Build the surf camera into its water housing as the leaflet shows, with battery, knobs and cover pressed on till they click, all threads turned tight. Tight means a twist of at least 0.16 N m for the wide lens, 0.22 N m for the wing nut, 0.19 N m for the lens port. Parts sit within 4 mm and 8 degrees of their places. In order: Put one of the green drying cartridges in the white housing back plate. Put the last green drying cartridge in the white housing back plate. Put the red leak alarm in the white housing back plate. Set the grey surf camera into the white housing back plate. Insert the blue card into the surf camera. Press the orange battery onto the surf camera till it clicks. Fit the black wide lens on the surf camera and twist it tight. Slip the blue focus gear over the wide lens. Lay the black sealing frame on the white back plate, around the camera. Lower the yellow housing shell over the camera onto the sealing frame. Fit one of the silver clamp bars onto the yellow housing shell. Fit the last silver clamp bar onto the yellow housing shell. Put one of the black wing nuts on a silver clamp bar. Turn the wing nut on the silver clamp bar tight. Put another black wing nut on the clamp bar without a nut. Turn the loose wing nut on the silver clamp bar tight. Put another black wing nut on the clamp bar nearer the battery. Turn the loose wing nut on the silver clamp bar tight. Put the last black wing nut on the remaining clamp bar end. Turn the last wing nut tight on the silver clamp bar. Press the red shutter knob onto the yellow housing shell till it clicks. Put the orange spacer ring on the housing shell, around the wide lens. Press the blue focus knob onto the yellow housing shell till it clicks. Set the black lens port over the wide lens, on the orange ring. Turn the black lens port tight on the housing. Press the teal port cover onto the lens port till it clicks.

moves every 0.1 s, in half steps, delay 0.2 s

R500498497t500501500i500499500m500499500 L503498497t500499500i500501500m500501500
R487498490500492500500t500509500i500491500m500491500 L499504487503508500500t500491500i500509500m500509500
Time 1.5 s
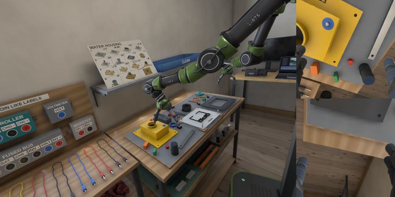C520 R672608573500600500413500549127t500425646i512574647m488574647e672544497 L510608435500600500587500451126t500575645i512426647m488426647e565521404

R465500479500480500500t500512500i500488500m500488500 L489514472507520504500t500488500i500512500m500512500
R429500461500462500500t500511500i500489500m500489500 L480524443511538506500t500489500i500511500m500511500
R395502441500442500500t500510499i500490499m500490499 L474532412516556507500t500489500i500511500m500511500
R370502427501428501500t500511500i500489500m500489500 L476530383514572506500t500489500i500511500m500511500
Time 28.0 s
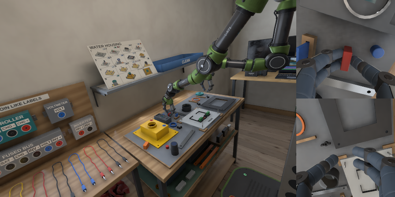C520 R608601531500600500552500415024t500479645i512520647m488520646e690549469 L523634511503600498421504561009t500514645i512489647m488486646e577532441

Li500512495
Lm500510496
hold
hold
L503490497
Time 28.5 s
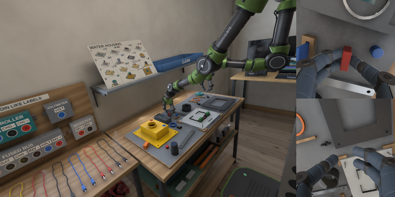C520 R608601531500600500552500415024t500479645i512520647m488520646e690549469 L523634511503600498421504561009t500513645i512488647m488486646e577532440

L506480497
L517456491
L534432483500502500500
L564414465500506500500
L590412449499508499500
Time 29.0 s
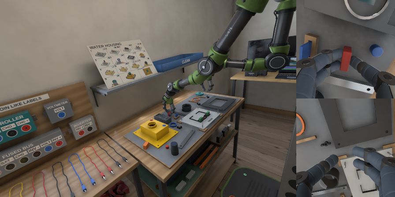C520 R608601531500600500552500415024t500479645i512520647m488520646e690549469 L524630510503600498421504561009t500513645i512488647m488486646e582537435

L617430436499510499500
L631456428497512497500
L640478425497514497500
L643492422497514497500
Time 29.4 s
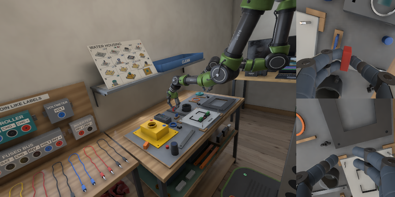C520 R608601531500600500552500415024t500479645i512520647m488520646e690549469 L538618503503600498423504564009t500513645i512488647m488486646e595546418

L643500422497512497500
L641510423499512496500
L634528428499512496500
L621546435497512497500
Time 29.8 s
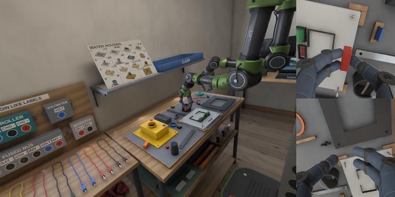C520 R608601531500600500552500415024t500479645i512520647m488520646e690549469 L561616491504600496428505569009t500513645i512488647m488486646e606549400

L597554447
L572550459499506499500
L542534474
L521518487
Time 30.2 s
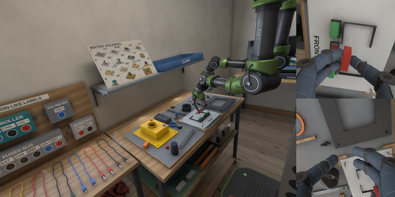C520 R608601531500600500552500415024t500479645i512520647m488520646e690549469 L580623481504600495432507573009t500513645i512488647m488486646e609549389

L508506494
hold
hold
hold
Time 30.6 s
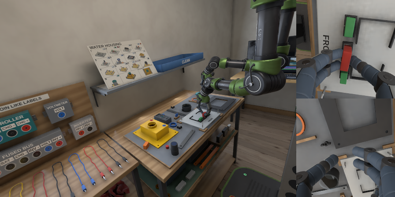C520 R608601531500600500552500415024t500479645i512520647m488520646e690549470 L584627479505600495433507574009t500513645i512488647m488486646e609549387

L501500499499498499500
L499506499499492499500
L499510499499488499500
L499512499
L501514499
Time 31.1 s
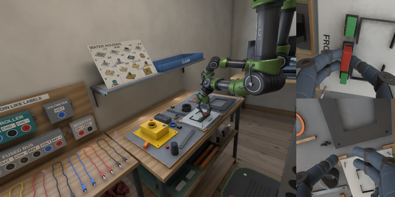C520 R608601531500600500552500415024t500479645i512520647m488520646e690549469 L584627479506600494431508572009t500513645i512488647m488486646e609549388

L501514499
L501512499
L501510499
L501508499
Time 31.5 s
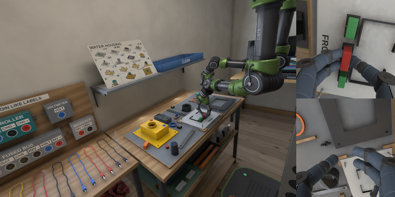C520 R608601531500600500552500415024t500479645i512520647m488520646e690549469 L584630479506600494429509570009t500513645i512488647m488486646e609549389

L501508499
hold
hold
hold
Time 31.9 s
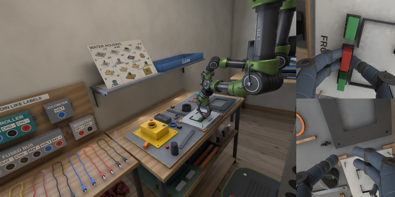C520 R608601531500600500552500415024t500479645i512520647m488520646e690549469 L584631479506600494429508570009t500513645i512488647m488486646e609549389

Lt500491496i500509496m500508497
L501498499t500497499i500503499m500503499
Lt500501500i500499500m500499500
L501494499t500502500i500498500m500498500
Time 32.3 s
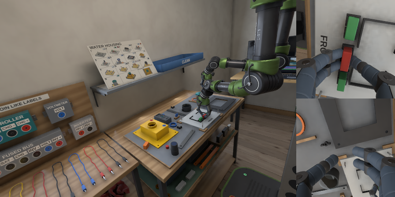C520 R608601531500600500552500415024t500479645i512520647m488520646e690549469 L584631479506600494429508570009t500514645i512488647m488486646e609549389

L500478497t500503500i500497500m500497500
L496458499500498500500t500504500i500496500m500496500
L470438504501484501500t500512500i500487500m500488500
L438426511501464501500t500519500i500480500m500481500
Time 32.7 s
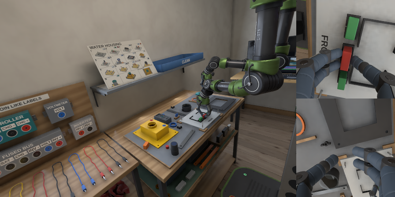C520 R608601531500600500552500415024t500479645i512520647m488520646e690549469 L583628479506600494429508570016t500517645i512485647m488483647e609549388

L397424521503440503500t500524500i500475500m500475500
L366424530501422504500t500526500i500473500m500473500
L347428534501412504500t500527500i500472500m500472500
L339428534500408506500m500482499
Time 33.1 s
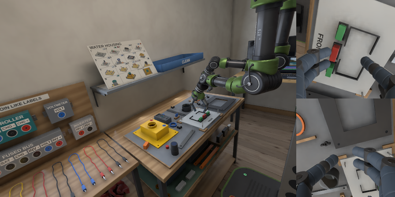C520 R608601531500600500552500415024t500479645i512520647m488520646e690549470 L570617482506600497413507549066t500542646i512460647m488458647e608549394

L337430533500408506500i500489499
L343432533499410507500
L366440527499422507500m500499500
L394452521499438507500
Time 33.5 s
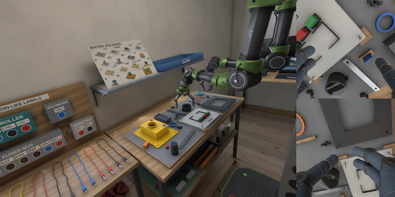C520 R608601531500600500552500415024t500479645i512520647m488520646e690549469 L545606488505600500400505501103t500561646i512440647m488441646e600548411

L435470511499462504500
hold
hold
hold
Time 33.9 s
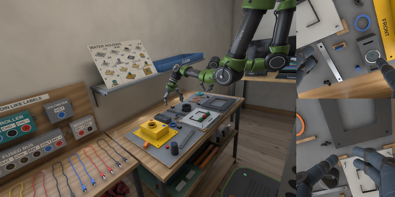C520 R608601531500600500552500415024t500479645i512520647m488520646e690549469 L531600490503600501403503474104t500561646i512440647m488440646e592544421

L501498499
hold
hold
hold
hold
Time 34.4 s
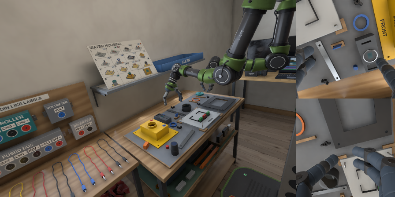C520 R608601531500600500552500415024t500479645i512520647m488520646e690549469 L530600490502600501404502473104t500561646i512440647m488440646e592544421

L503500500
hold
hold
hold
R501500499
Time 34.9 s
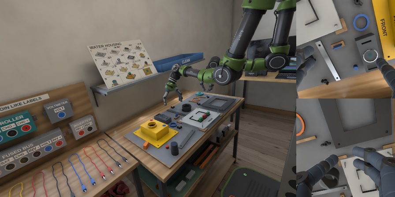C520 R608601531500600500552500415024t500479645i512520647m488520646e690549469 L531600491502600500404502474104t500561646i512440647m488440646e592544421

R501508499e499508501 L501508499e499508501
R501524499e499524501 L501522499e499524501
R501542499e499542501 L500542497e499540501
R501560499e499552501 L501558499e499552501
R501566499e499556501 L501566499e499556501
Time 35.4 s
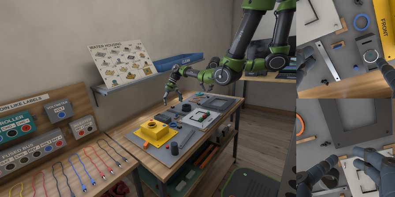C520 R608603531500600500552500415024t500479645i512520647m488520646e690552469 L531602491502600500404502474104t500561646i512440647m488440646e592547422

R501564499e499556501 L500564500e499556501
R501558499e499556501 L501558499e499556501
R501554499e499556501 L501554499e499556501
R501552499e499556501 L501550499e499556501
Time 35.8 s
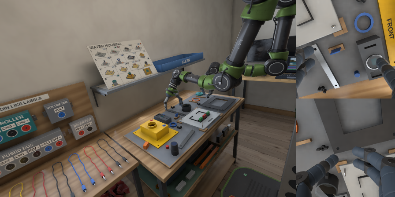C520 R608614531500600500552500415024t500479645i512520647m488520646e690561469 L530613491502600500404502474104t500561646i512440647m488440646e592556422

R501544499e499556501 L501544499e499556501
R501528499e499542501 L501528499e499542501
hold
hold
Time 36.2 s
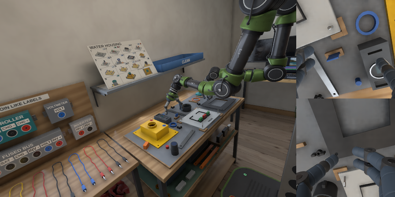C520 R608622531500600500552500415024t500479645i512520647m488520646e690570469 L531621491502600500404502474104t500561646i512440647m488440646e592565422

hold
hold
L479500501500486500500
L452502506500470503500
L414502516500450503500
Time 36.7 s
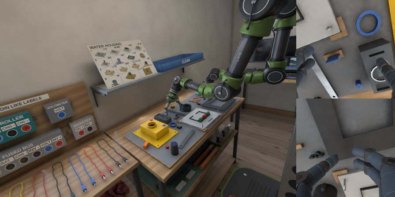C520 R608623531500600500552500415024t500479645i512520647m488520646e690571469 L531622491502600501404502473104t500561646i512440647m488440646e591566422

L391504521499438504500
L390502523499440504500
L408500519497448503500
L442498510499466501500
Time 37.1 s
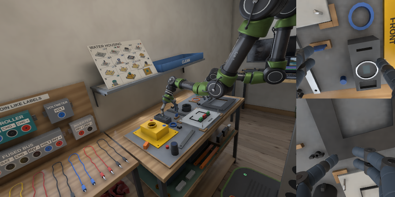C520 R608623531500600500552500415024t500479645i512520647m488520646e690571469 L517623493501600501414501449104t500561646i512440647m488440646e580558434

hold
hold
hold
hold
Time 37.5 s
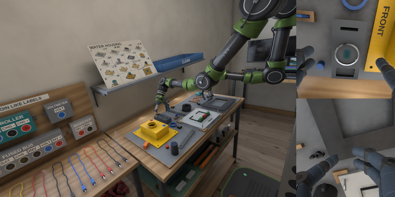C520 R608623531500600500552500415024t500479645i512520647m488520646e690571469 L507623495500600500425500434104t500561646i512440647m488440647e573553440

hold
L500510500t500496500i500504500m500505500
L499520499
L500528497t500496500i500505500m500505500
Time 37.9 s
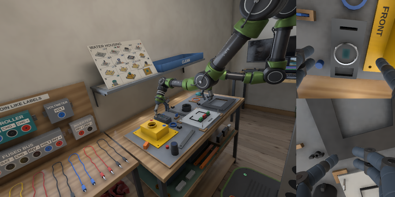C520 R608623531500600500552500415024t500479645i512520647m488520646e690571469 L507623495500600500425500434104t500561646i512440647m488440647e573552440

L500530497t500496500i500505500m500505500
L500528497501500501500t500496500i500505500m500505500
L501524499t500496500i500505500m500505500
L501516499t500496500i500505500m500506500
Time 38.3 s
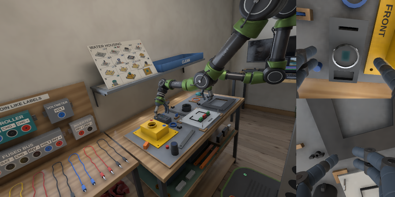C520 R608623531500600500552500415024t500479645i512520647m488520646e690571469 L507627495500600500425500434092t500556646i512446647m488447646e572551441

Lt500496500i500505500m500506500
L501502499t500496500i500505500m500505500
Lt500496500i500505500m500505500
Lt500496500i500505500m500505500
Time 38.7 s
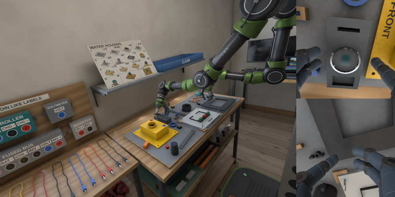C520 R608623531500600500552500415024t500479645i512520647m488520646e690571469 L507630495500600500425500434081t500551646i512452647m488453646e572551441

Lt500496500i500505500m500505500
Lt500496500i500505500m500505500
Lt500496500i500505500m500505500
Lt500495500i500505500m500505500
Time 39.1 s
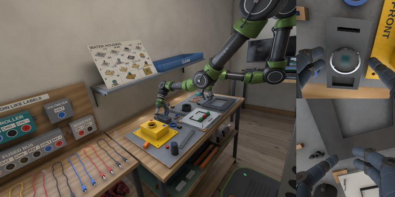C520 R608623531500600500552500415024t500479645i512520647m488520646e690571469 L507630495500600500425500434071t500546646i512457647m488459646e572551441

Lt500495500i500505500m500505500
Lt500495500i500505500m500500501
Lt500495500i500505500m500499500
Lt500499500i500501500m500501500
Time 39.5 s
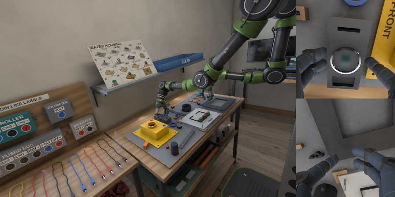C520 R608623531500600500552500415024t500479645i512520647m488520646e690571469 L507630495500600500425500434061t500541646i512462647m488463647e572551441

Lt500488498i500509499m500510499
Lt500476494i500519496m500520496
Lt500467489i500527493m500526493
L501494499
L503486500t500467489i500528493m500527493
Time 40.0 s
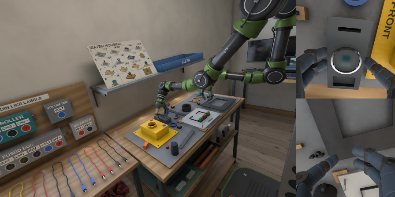C520 R608623531500600500552500415024t500479645i512520647m488520646e690571469 L507630495500600500425500434056t500538645i512464647m488464647e572551441

L513468499500508500500
L534444497500522500500t500468490
L564424493500542500500
L595408487500562500500
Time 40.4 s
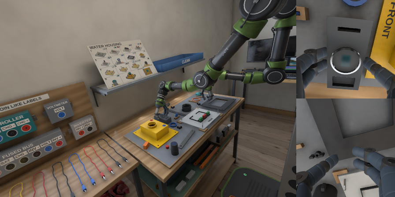C520 R608623531500600500552500415024t500479645i512520647m488520646e690571469 L508628495500600500424500435055t500537645i512464647m488464646e574553439

L619402483500576500500
L633400483500584500500
L640412484500590500500
L646432484500596500500
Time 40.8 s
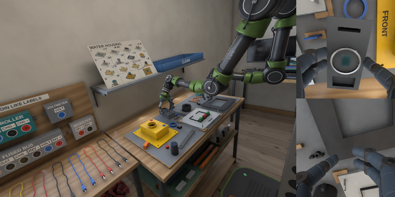C520 R608623531500600500552500415024t500479645i512520647m488520646e690571469 L522615494500600500407500464055t500537645i512464647m488464646e588564426

L651466481500600497500
L654502481500602497500
L653532480500602497500
L651548481500600497500
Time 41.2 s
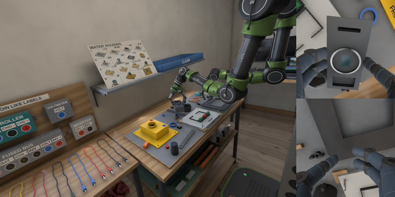C520 R608623531500600500552500415024t500479645i512520647m488520646e690571469 L546605491500600500401500516055t500537645i512464647m488464646e601569411

L634558484501588499500
L607562488501570499500
L574560491501548499500
L540552494
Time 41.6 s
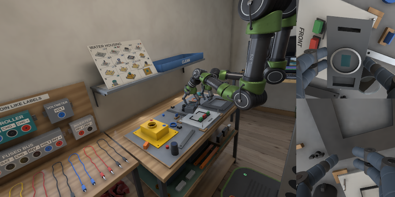C520 R608623531500600500552500415024t500479645i512520647m488520646e690571469 L569613489501600499423501564055t500537645i512464647m488464646e608571395

L517538497
hold
hold
hold
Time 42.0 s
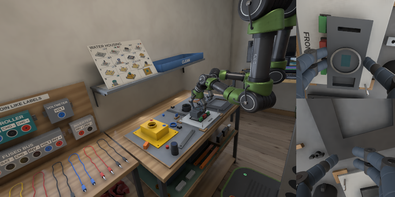C520 R608623531500600500552500415024t500479645i512520647m488520646e690571469 L575622488501600499434502575055t500537645i512464647m488464646e609571392

hold
L501498499
L501500499
L501504501
L501506501
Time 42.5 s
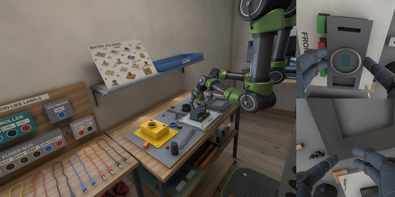C520 R608623531500600500552500415024t500479645i512520647m488520646e690571469 L575622488501600499434501575055t500537645i512464647m488464646e609571392

L501506501503500500500
L503506500
L501508499
L501510499
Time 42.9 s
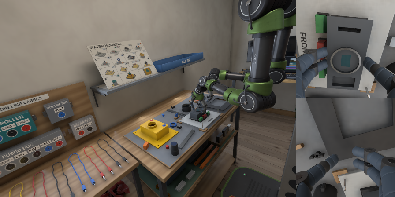C520 R608623531500600500552500415024t500479645i512520647m488520646e690571469 L575624488501600499434501575055t500537645i512464647m488464646e609571392

L501510499
L501508499
L501504499
L501502499
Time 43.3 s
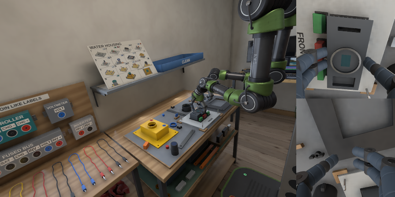C520 R608623531500600500552500415024t500479645i512520647m488520646e690571469 L576626488501600500434501575055t500537645i512464647m488464646e609571392

L501502499
L501502499
hold
hold
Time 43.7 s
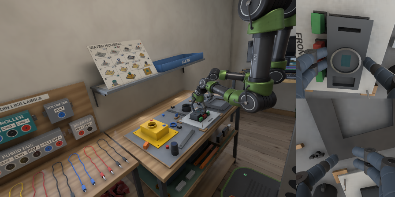C520 R608623531500600500552500415024t500479645i512520647m488520646e690571469 L576627489501600500434501575055t500537645i512464647m488464646e609571392

L501496499
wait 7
Rt500499500i500502500m500501500 Lt500469491i500527493m500526493
Rt500490500i500510500m500510500 L501500499t500485497i500513498m500513498
L501502499t500501500i500500501m500500501
Lt500502500i500498500m500498500
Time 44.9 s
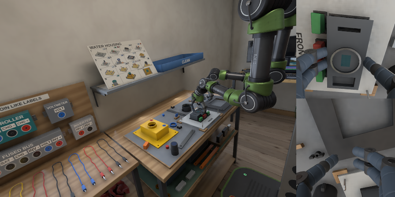C520 R608623531500600500552500415029t500477645i512522647m488522647e690571469 L576627489501600500434501575056t500537645i512464647m488464647e609571392

Lt500502500i500497500m500497500
L500502497t500503500i500496500m500496500
Lt500504500i500496500m500496500
hold
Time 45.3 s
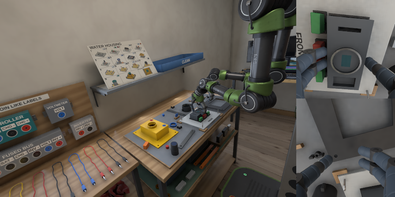C520 R608623531500600500552500415043t500469645i512529647m488529647e690571469 L576627489501600500434501575062t500541645i512461647m488461647e609571392

Lt500501501
Li500497500m500498500
Lm500498500
Lm500497500
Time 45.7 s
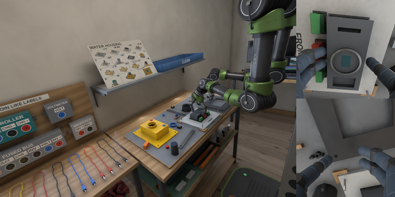C520 R608623531500600500552500415044t500469645i512529647m488530647e690571469 L575627489501600500434501575066t500543645i512460647m488459647e609571392

L503498497i500497500
L503484497
L501462499
L490454501504484493500
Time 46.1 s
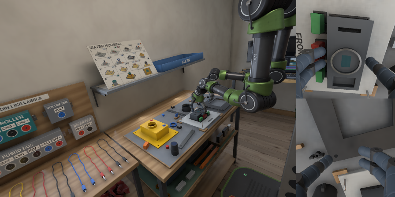C520 R608623531500600500552500415044t500469645i512529647m488530647e690571469 L576627488501600500434501575068t500543646i512458647m488458647e609571392

L473462504511458480500i500501500m500501500
L458476506518432467500
L446488509524416459500
L442492507527408456500
